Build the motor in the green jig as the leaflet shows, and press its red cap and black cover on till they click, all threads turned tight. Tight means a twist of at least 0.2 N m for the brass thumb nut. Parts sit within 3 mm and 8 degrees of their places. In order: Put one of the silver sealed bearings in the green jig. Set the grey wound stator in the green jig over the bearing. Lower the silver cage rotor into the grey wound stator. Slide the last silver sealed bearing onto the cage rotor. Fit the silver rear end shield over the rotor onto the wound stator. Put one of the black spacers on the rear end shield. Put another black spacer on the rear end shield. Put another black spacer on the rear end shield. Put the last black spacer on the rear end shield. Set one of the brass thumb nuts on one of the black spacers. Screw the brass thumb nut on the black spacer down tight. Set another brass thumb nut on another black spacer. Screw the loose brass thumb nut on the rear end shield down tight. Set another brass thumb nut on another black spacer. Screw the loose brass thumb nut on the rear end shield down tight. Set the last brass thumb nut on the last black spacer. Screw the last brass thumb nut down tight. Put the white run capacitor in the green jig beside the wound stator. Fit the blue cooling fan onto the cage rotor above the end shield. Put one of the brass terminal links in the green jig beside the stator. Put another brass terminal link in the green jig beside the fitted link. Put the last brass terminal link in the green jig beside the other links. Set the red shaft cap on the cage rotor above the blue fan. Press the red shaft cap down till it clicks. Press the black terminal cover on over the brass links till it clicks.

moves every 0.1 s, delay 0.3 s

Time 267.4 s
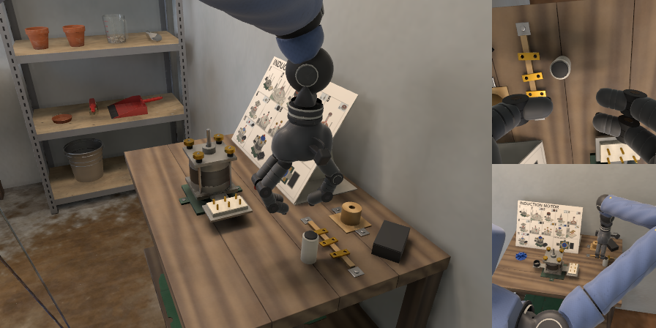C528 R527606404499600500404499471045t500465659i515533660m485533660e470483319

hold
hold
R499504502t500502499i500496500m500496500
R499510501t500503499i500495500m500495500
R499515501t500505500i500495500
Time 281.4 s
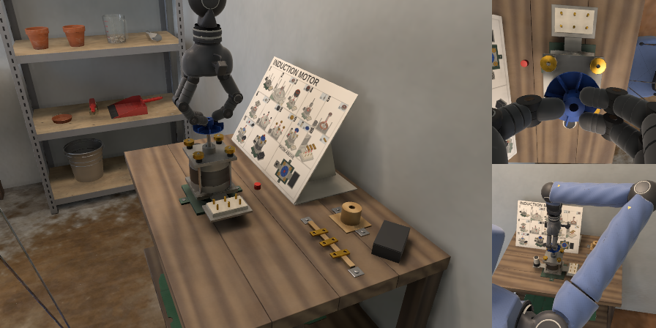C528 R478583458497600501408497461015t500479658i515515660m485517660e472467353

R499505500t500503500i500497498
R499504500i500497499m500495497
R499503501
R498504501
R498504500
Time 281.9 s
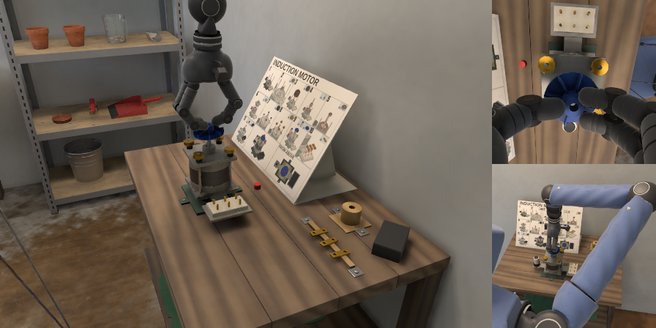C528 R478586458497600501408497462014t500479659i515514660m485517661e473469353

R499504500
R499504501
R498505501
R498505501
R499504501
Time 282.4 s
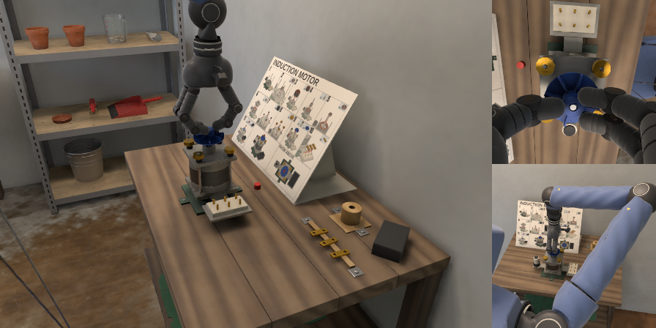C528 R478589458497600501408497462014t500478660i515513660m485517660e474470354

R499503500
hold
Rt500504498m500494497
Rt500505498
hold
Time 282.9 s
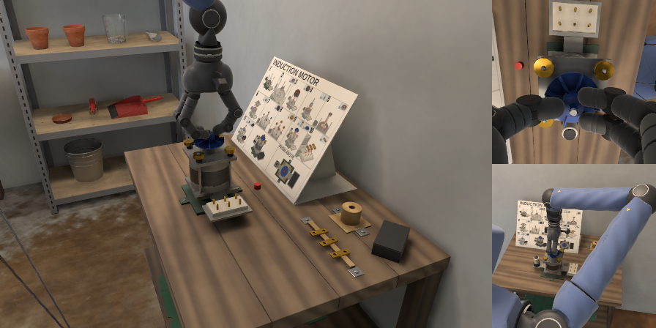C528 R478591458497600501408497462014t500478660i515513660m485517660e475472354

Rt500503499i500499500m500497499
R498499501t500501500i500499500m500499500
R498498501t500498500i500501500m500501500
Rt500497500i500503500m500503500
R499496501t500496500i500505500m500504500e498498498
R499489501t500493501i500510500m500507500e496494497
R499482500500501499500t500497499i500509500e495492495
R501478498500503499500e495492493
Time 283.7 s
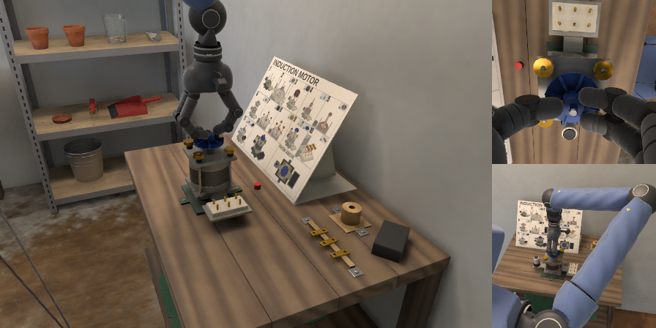C528 R478591458497600501408497462018t500476660i515515660m485518660e475472354

R508481493500506500500t500501499e495494488
R519489484500513500500t500501500
R530500475499521500500t500501500
R538509469499526500500
R541516466499528499500e504519472
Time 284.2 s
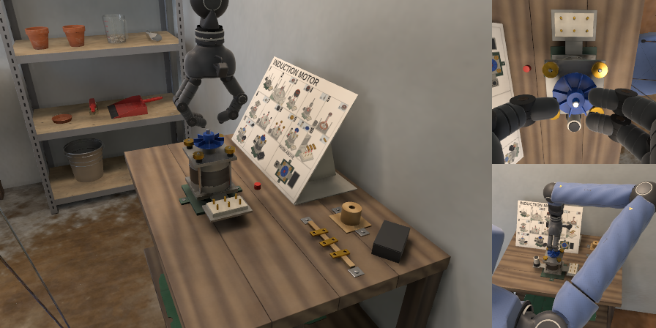C528 R481582456497600502405498469029t500473659i515524660m485524660e472467351

R540520465499528499500e504520475
R540521466499528499500e505522477
R539523467499528498500e505523480
R539525467499528498500e505524482
R539526467499528499500e506525485
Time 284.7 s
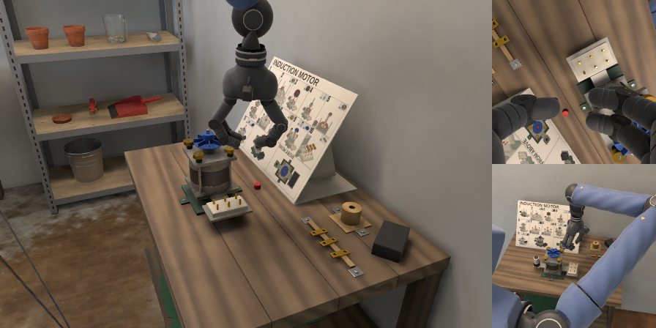C528 R504590438498600502402497519029t500473659i515525660m485525660e473476337

R539525468499527499500e506524488
R539527467499527499500e506525489
R538528468499526499500e506525492
R538528468499526499500
R535525471499524498500
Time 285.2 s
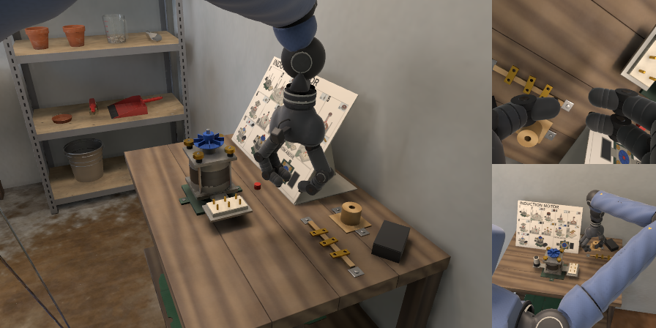C528 R527605419499600502426498567029t500473659i515525660m485525660e476488327

R528522477499520498500
R520517484499515499500
R512511490499509499500
R506506495499504499500
hold
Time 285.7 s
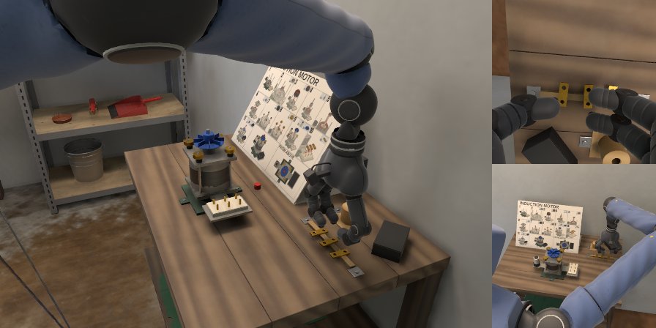C528 R546620403499600501462499592029t500473659i515525660m485525660e479501323

hold
hold
R498504502t500504500i500497500m500496500
R497510503500498500500t500505500i500495500m500495500e503506504
R497515503t500505500m500495500e503508503
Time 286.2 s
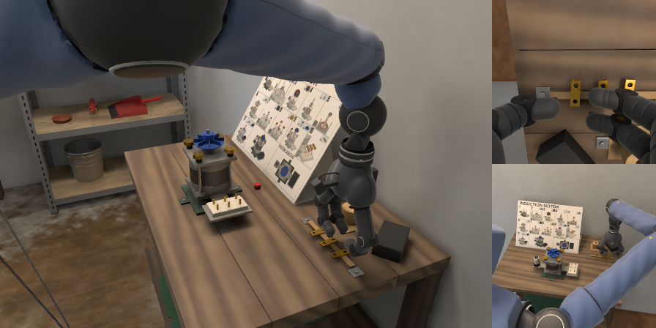C528 R549623401500600500467500595029t500473659i515525660m485525660e480504324

R498516502500498500500t500503500i500495500m500495500e504510504
R499512501t500503500i500495500m500495500
R499506501500500499500t500503500i500495500m500495500
Rt500503500i500495500m500495500
R498499501t500504500i500495500m500495500
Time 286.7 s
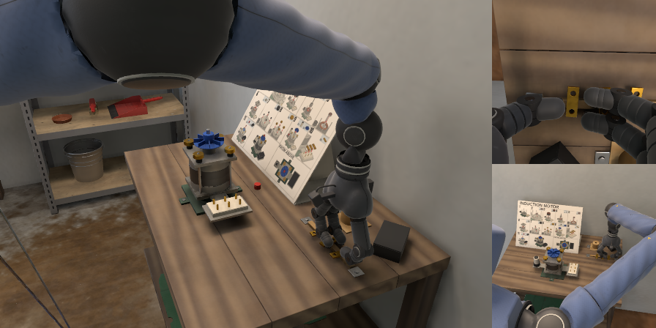C528 R548630402499600500465500593017t500479659i515519660m485518660e481506325

Rt500504500i500495500m500495500
Rt500504500i500495500m500495500
Rt500500499i500500499m500499499
Rt500502498i500499499m500498498
Rt500504497i500497498m500497497
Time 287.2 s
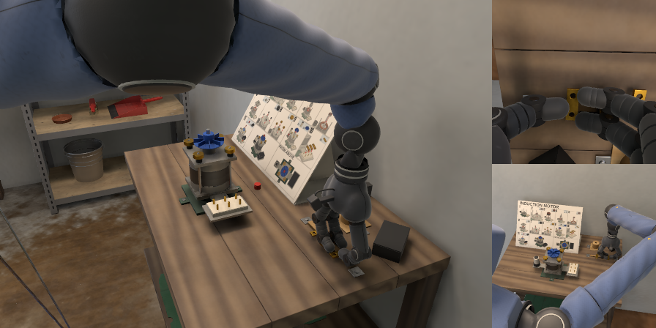C528 R548631402500600500465500594007t500483659i515512660m485512661e481507325

Rt500505497m500496498
R499497500t500506497i500496498m500495498
R498492501500499500500
R496486503500497500500
R487482508501490500500
R478481513501482501500
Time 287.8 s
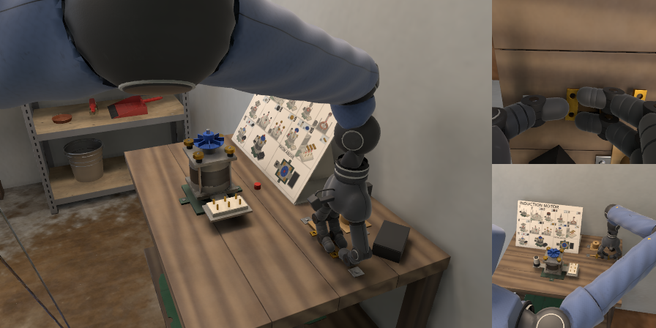C528 R548631402500600500465500594007t500483659i515512660m485512660e481507325

R470482518501475501500e497486502
R465484522501471501500e497485503
R464486523501469501500e498486506
R464488523501468502500
R464489523501469503500
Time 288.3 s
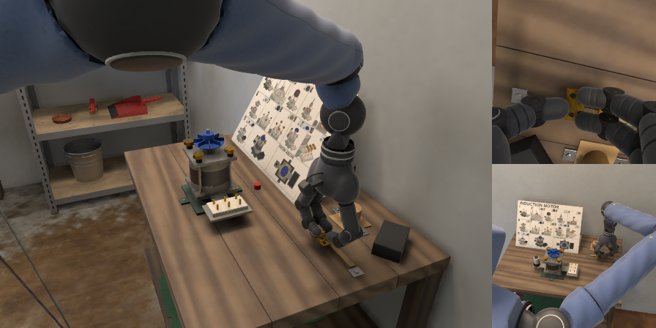C528 R539623407499600501442499581006t500483659i515512660m485512661e479501324

R463491523501469502500
R463491523501468502500e500488513
R463492523500468503500e501487517
R464493524500469503500e502489519
R465494523500470502500e502490519
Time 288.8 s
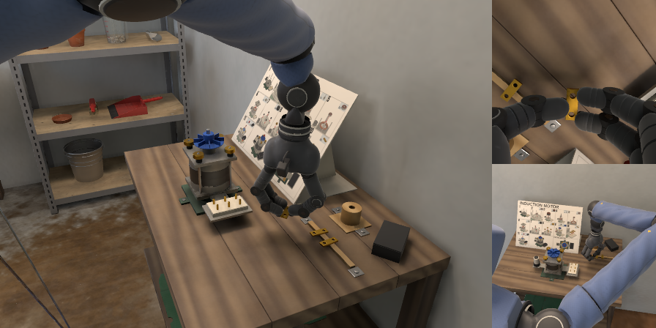C528 R519617420497600501406496533006t500483659i515512660m485512661e478493327

R469496519500474502500e502492518
R474497516500479502500e502494515
R482499511500485501500
R489500507500491501500
R494500504500496501500
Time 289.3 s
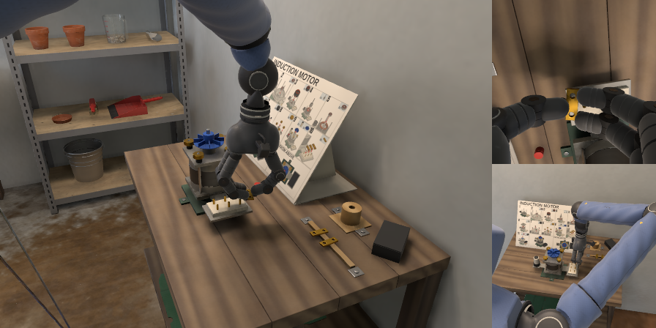C528 R500615431493600498403493476006t500483659i515512660m485512661e478485337

hold
hold
hold
R500500500
R501502501499501499500
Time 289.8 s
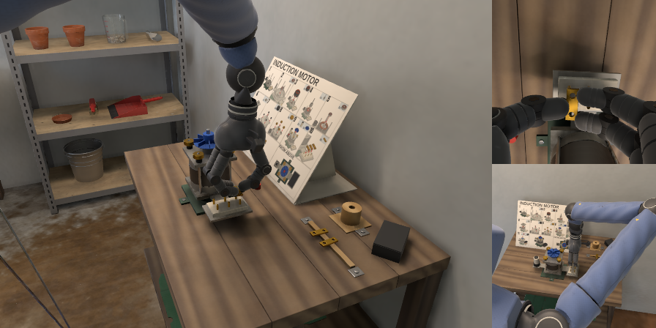C528 R495615435493600497408492461006t500483659i515512660m485512661e478484341

R501503502498502499500
R499504502499501499500
R499504501
R499504500
R499504500
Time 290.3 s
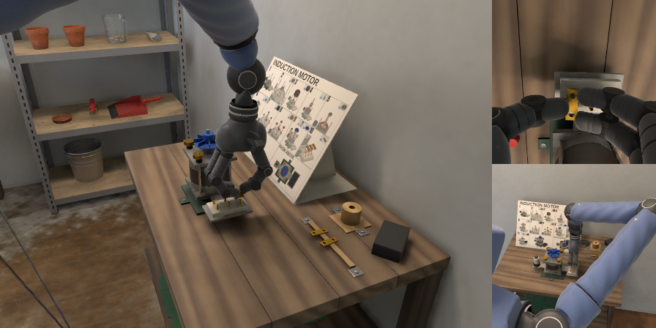C528 R496616435493600495408492462006t500483659i515512660m485512661e479485343

R499504500
R499503500
hold
hold
hold
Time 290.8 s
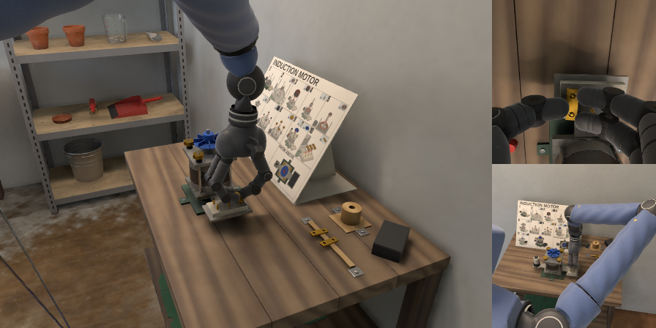C528 R496619435494600496408492462006t500483659i515512660m485512661e480486343

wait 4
Rt500503498i500498499m500497498
R498498500t500501500i500499500m500499500
Rt500499500i500501500m500501500
R499497500t500497500i500503500m500503500
R499494501t500496500i500505500m500505500
R499491501i500506500m500507500
R499490501
R499490501t500500499
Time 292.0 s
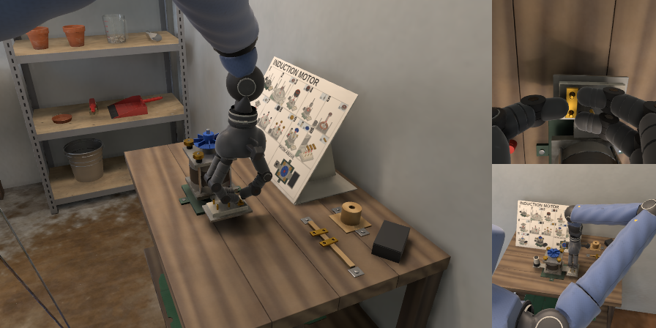C528 R496619435494600496408492462008t500482659i515513660m485513661e480487343

R499493501
hold
Rm500500499
hold
R498498500t500496500i500504500m500503500
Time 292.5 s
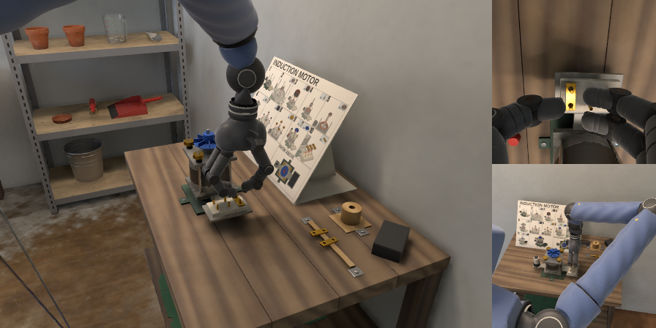C528 R496615435494600496408492462017t500479659i515519660m485519661e479485342

R500494500500501500500t500494500i500506500m500506500
R503489499500504500500e497495498
R509489495500510499500
R517492491500516499500
R525497486500522499500
R530500484500527498500
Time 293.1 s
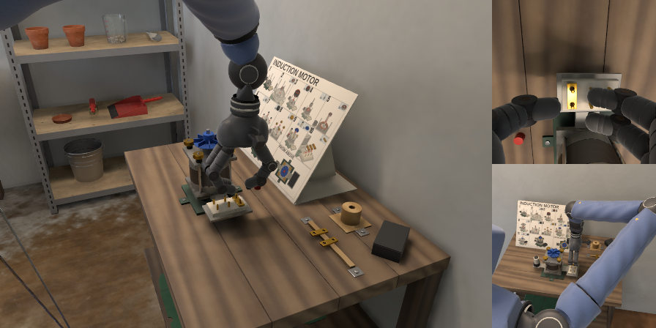C528 R497613434494600496406493467028t500474658i515524660m485524660e478483342

R533502484500529498500
R532503484500529498500e502514488
R532505484500529498500e502513489
R532506484500529497500e502514491
R532507483499529497500e503515493
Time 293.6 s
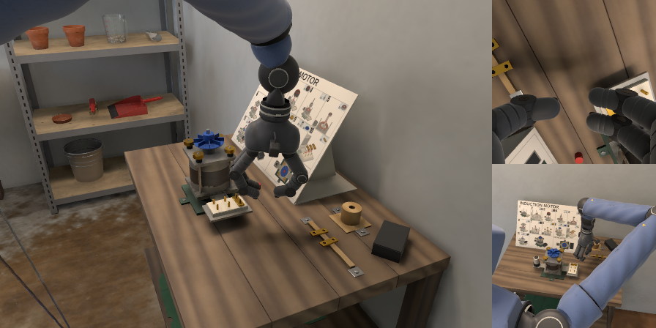C528 R513613426494600499401494514029t500473658i515525660m485525660e478488334

R532508483499529498500e504516495
R532508484499529498500e504516496
R530508485499528497500e505516500
R525508487499524498500e505514502
R520507490499519498500
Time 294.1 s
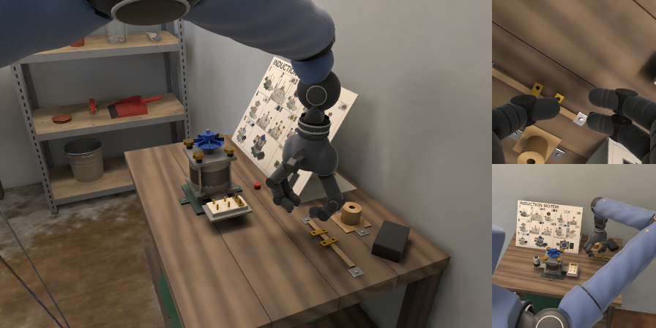C528 R532617417497600501424497565029t500473658i515525660m485525660e479495329

R513506494499512498500
R507504497499507499500
R503501499
R500499500500501499500
hold
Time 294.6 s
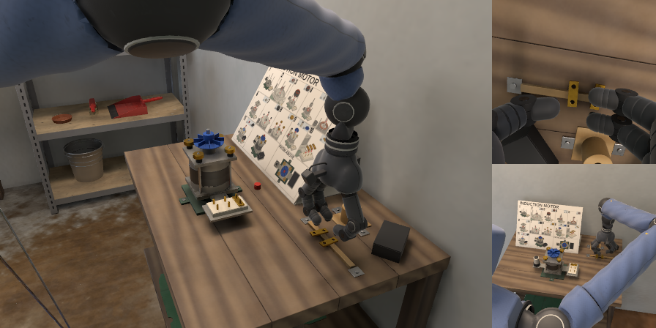C528 R544622410499600500453500588029t500473658i515525660m485525660e481501329

hold
hold
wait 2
R498498502
hold
hold
